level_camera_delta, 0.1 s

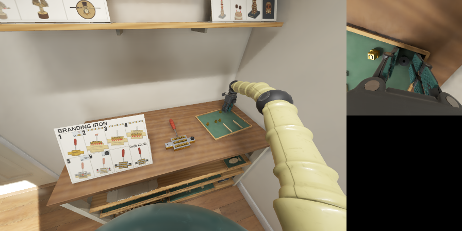R 491 638 856, 0 100 0, 92 0 39, 38. Base. Camera 663, 0 64 77, 100 0 0

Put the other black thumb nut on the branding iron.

R500500500500500500474 B500500500
